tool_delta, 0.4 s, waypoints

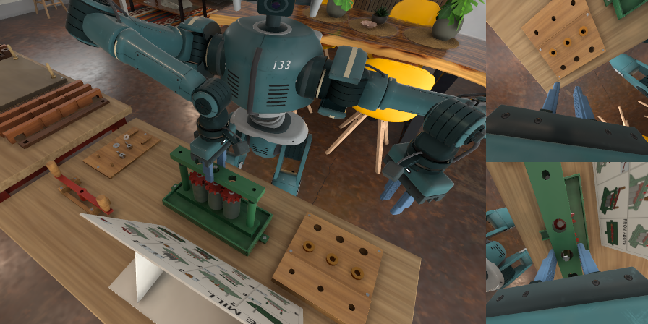R -46 490 442, 0 100 0, -52 0 -85, 40. L 338 446 329, -1 100 -1, -22 1 98, 27. Base. Camera 1475, 3 72 70, 100 -5 0

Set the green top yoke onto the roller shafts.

R498500501500500500461 L500500500 B500500500
